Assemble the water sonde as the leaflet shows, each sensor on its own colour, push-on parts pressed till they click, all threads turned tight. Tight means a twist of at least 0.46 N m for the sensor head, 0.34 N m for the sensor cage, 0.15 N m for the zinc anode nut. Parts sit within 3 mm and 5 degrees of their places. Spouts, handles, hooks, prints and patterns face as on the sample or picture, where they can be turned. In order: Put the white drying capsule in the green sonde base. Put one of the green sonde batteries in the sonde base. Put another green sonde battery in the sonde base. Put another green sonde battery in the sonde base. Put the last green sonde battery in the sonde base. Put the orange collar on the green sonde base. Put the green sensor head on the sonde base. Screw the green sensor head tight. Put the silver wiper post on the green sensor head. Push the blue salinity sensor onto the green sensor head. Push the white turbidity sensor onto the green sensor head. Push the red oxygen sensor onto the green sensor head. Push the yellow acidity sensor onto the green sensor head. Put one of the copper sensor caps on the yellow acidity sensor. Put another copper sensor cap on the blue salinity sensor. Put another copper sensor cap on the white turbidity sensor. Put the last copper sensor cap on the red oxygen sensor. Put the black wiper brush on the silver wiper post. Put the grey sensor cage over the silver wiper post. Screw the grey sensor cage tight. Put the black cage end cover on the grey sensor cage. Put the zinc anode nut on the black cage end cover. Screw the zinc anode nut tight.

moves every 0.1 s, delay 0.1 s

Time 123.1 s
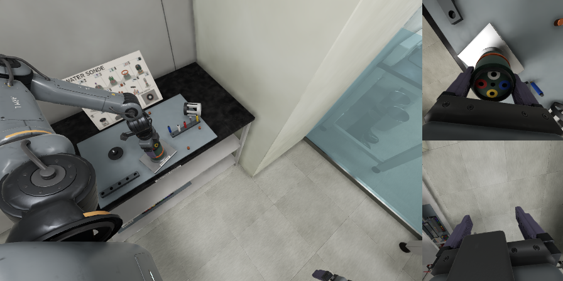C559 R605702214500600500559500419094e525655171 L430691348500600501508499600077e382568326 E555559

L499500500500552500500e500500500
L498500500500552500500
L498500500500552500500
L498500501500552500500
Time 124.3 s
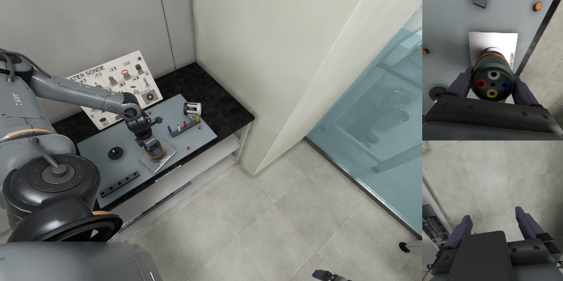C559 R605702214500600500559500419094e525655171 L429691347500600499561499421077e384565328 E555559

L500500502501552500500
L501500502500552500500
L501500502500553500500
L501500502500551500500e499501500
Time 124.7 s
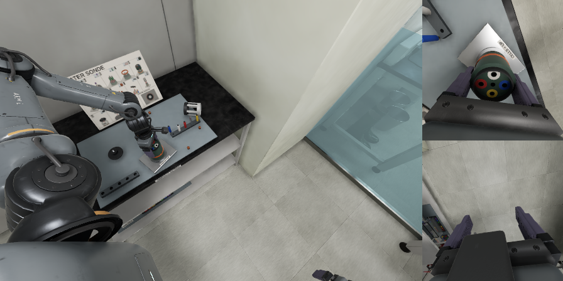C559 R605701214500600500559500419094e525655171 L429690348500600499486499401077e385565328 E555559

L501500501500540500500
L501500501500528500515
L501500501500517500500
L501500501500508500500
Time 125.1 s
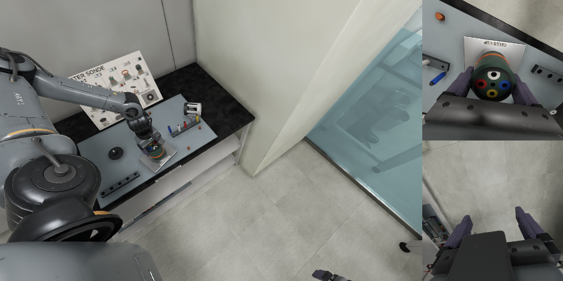C559 R605702214500600500559500419094e525655171 L429691348499600499431499428077e385565328 E555559

hold
hold
hold
L500500500500497500500
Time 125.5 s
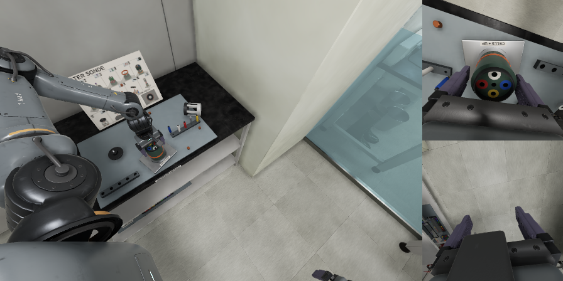C559 R605702214500600500559500419094e525655171 L430691348499600499426499433092e385565328 E555559

L500500500500479500500
L499500499500460500500
L499500499500452500500
L500500500500451500500
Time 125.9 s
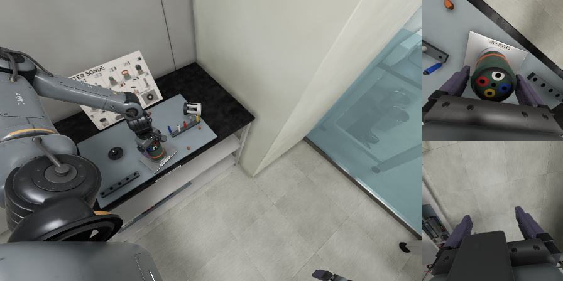C559 R605702214500600500559500419094e525655171 L429691348499600499459499409092e385565328 E555559

L500500500500451500500
L500500499500450500500e496502497
L499500499500450500500
L500500499500451500500
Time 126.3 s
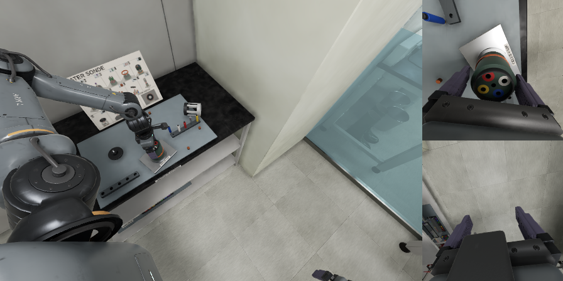C559 R605702214500600500559500419094e525655171 L429691348500600499534499406092e384566328 E555559

L500500499500451500500
L501500500500451500500
L500500500500451500500
L500500499500451500500e496503497
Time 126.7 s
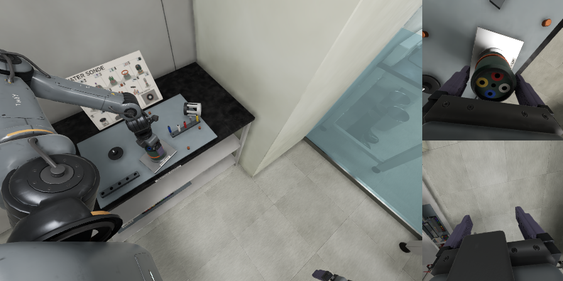C559 R605702214500600500559500419094e525655171 L429691348501600500589499455092e384566327 E555559

L501500499500451500500
L501500500500453500500
L500500500500462501500
L500500500500473500460
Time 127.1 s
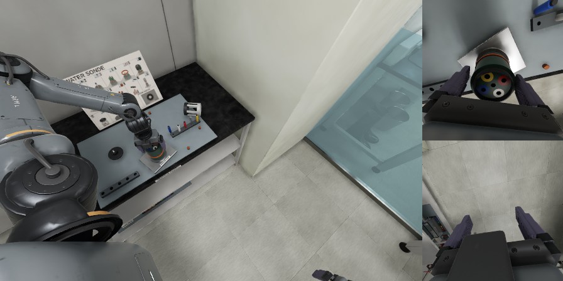C559 R605702214500600500559500419094e525655171 L429691348500600500595500530092e383567327 E555559

L501500500500484500460
L500500500500493500460
L501500500500498500500
hold
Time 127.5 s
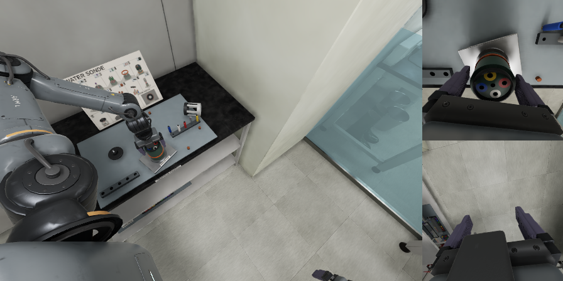C559 R605702214500600500559500419094e525655171 L430691348501600501589499545091e383567327 E555559

L500500500500500500460
L499500500500500500490
L499500500500500500490
L499500500500500500490
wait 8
L498500500
hold
hold
L498500500500521500500
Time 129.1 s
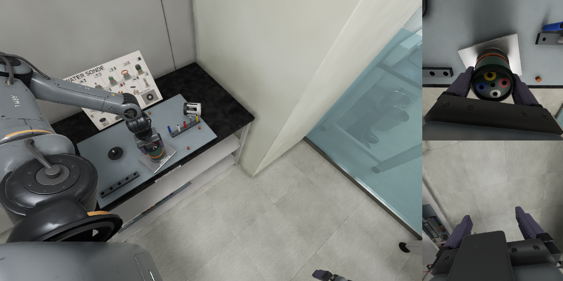C559 R605702214500600500559500419094e525655171 L430691348501600501589499545076e383567327 E555559

L498501500500543500500
L498501500500551500500
L497502501500551500500e501501501
L497502501500551500500
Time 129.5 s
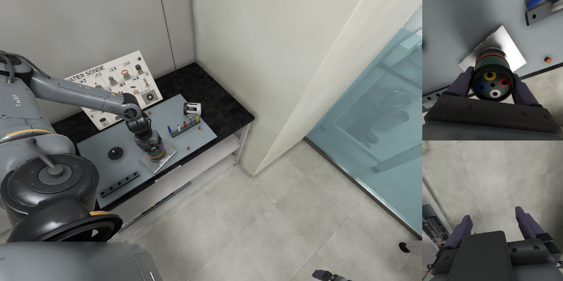C559 R605702214500600500559500419094e525655171 L430691347501600500600499495076e383566327 E555559

L497503501500551500500
L498503501500551500500
L498504501500551500500
L498505502500551500500e502503502
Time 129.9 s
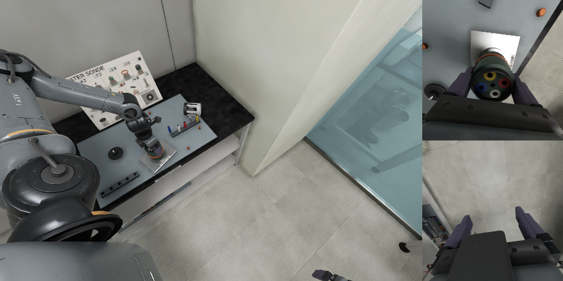C559 R605702214500600500559500419094e525655171 L429691348501600500568499426076e384566327 E555559

L498505502500549500500e502504502
L498505502500541500500e502503502
L498506502500531500500
L498506502500517500500
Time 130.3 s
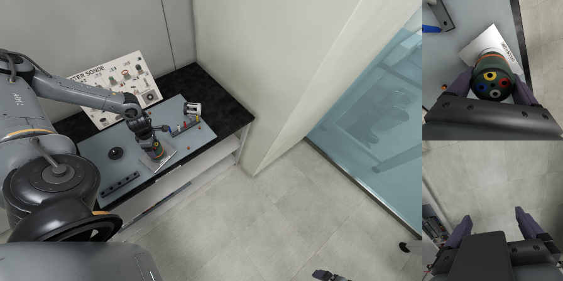C559 R605702214500600500559500419094e525655171 L429691348500600499503499400076e384566328 E555559

hold
hold
L498506502500505500500
L498506502500509500500
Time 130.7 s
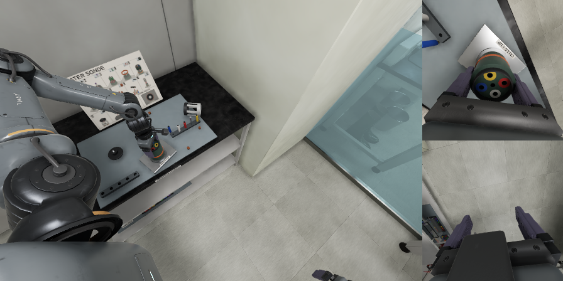C559 R605702214500600500559500419094e525655171 L429691348500600499489499401076e384566328 E555559

L498506502500507500500
hold
hold
L498506502500506500500
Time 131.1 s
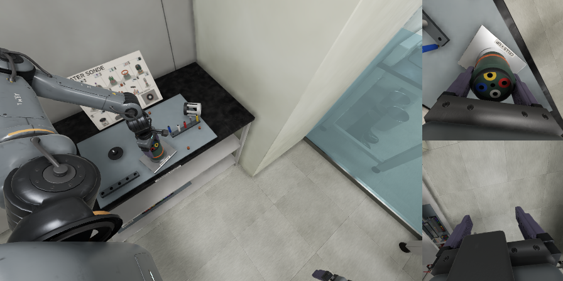C559 R605702214500600500559500419094e525655171 L429691348500600499483499402076e384565328 E555559

L499506502500510500500
hold
hold
L498503501500502500500
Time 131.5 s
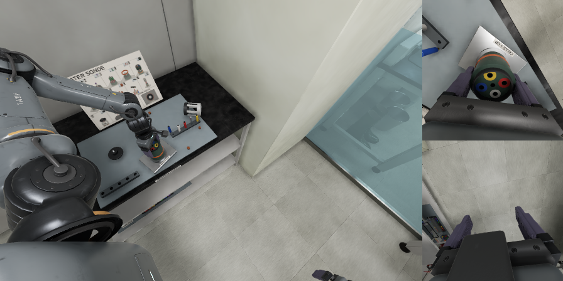C559 R605702214500600500559500419094e525655171 L429691348500600499478499403076e384565328 E555559

L498500501500500500518
hold
hold
hold
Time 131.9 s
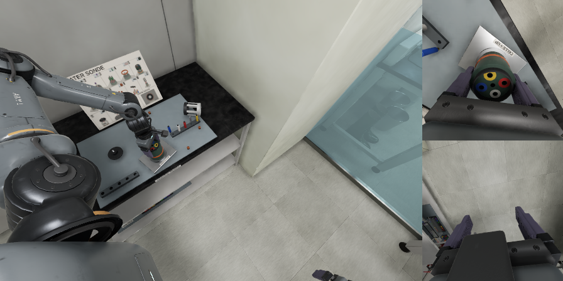C559 R605701214500600500559500419094e525655171 L429691348500600499478499403076e384565328 E555559

hold
hold
L501498500
L501487500
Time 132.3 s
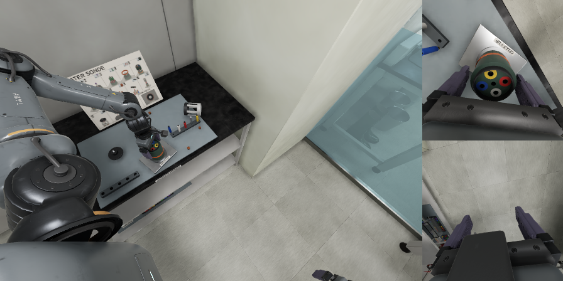C559 R605702214500600500559500419094e525655171 L429691348500600499478499403094e384565328 E555559

L501474501500499500500
L502462504500496500500
L507455508500493500460
L517461519500490500460e498501498
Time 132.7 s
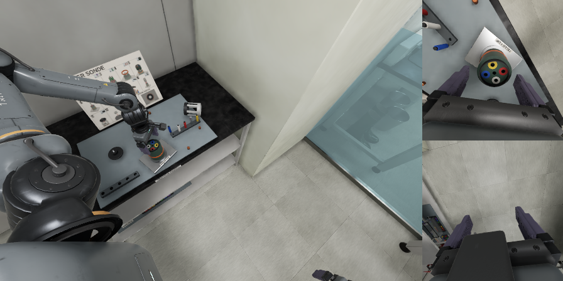C559 R605702214500600500559500419094e525655171 L430677349500600499482499402094e381560324 E555559

L525473530500487500460e508513510
L532485537500486500500
L533495540500486501460
L534502540500486500460
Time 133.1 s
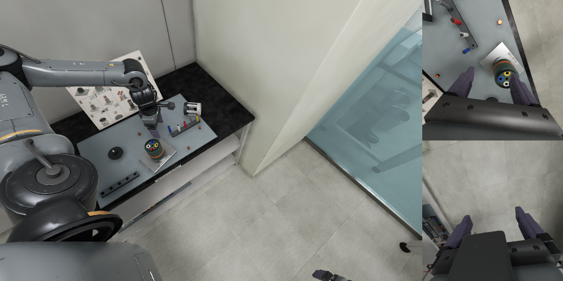C559 R605701214500600500559500419094e525655171 L441667363500600499501499400067e384563327 E555559

L534506540500486500470
L533510539500486500500
L533514539501486500500
L532519538501486500500
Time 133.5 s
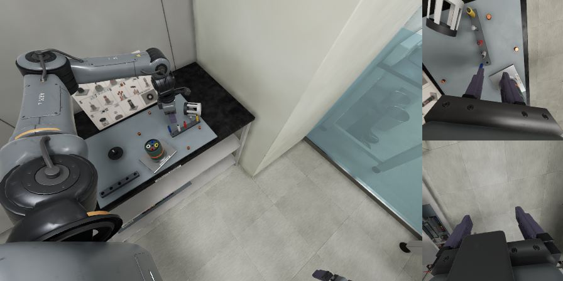C559 R605701214500600500559500419094e525655171 L456670381501600499523499403031e399574338 E555559

L530522536501487500500
L525524530501488501500e544518511
L519525523501490501500
L512522516501492500500
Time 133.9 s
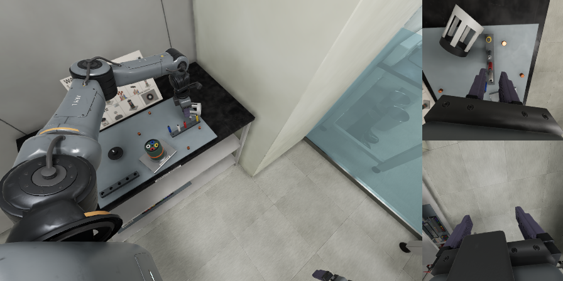C559 R605701214500600500559500419094e525655171 L468680395500600499542499409030e419585345 E555559

L504518508501495500500
L500510503501497500500
L500503501
hold
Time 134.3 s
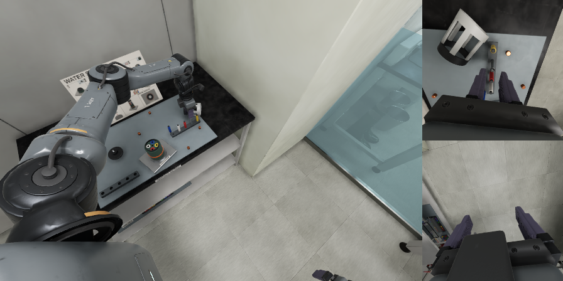C559 R605701214500600500559500419094e525655171 L470686398500600499548499412030e428589346 E555559

hold
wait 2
L501508501
L501516501500501500500
L501519500
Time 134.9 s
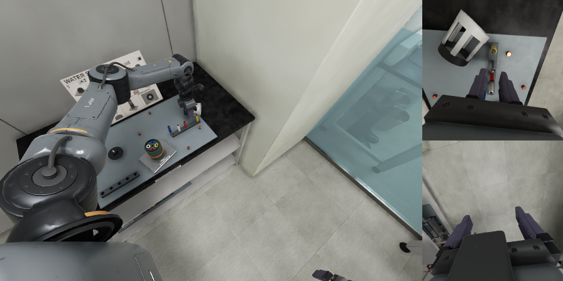C559 R605701214500600500559500419094e525655171 L470687399500600500548500412030e428590346 E555559

L501517500
L500512501
L500508501500500500470
L500505500
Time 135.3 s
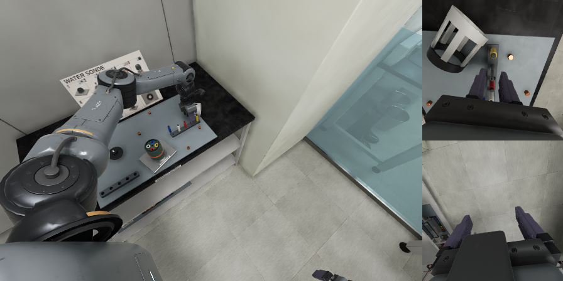C559 R605701214500600500559500419094e525655171 L471695399500600500547500412030e432593346 E555559

hold
hold
L500500500
hold
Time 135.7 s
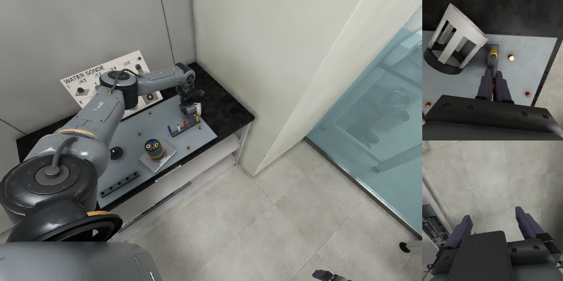C559 R605701214500600500559500419094e525655171 L471696399500600500547500412010e432594346 E555559

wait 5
L501500500
hold
hold
L500486500
L499471499
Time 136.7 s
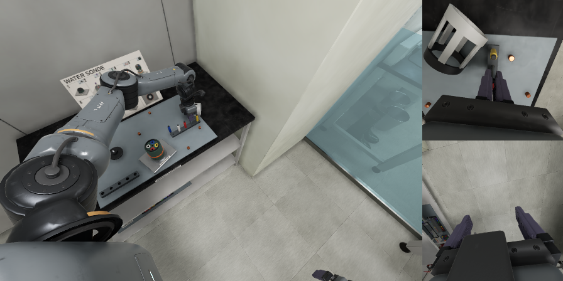C559 R605701214500600500559500419094e525655171 L471695399500600500547500412010e432594346 E555559

L494461493
L488456486
L481457478500501500500
L476462472
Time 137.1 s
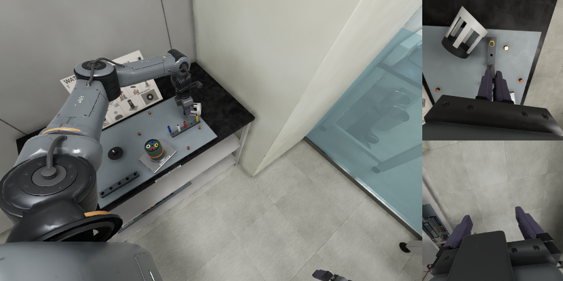C559 R605701214500600500559500419094e525655171 L467677394500600500547500412010e421586346 E555559

L474467467499501500500
L472471465
L470475464499501500500
L468479462
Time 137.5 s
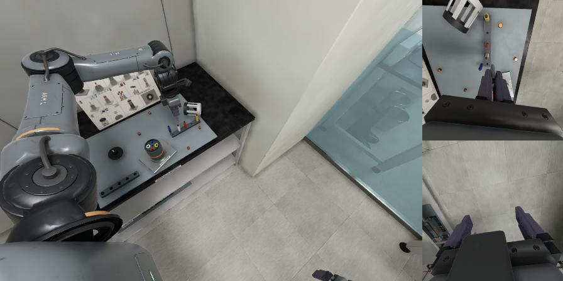C559 R605701214500600500559500419094e525655171 L456663380500600501546501411010e401575340 E555559

L468483460499501500500
L468486459
L467493459499501500500e467478469
L467500460e469482467
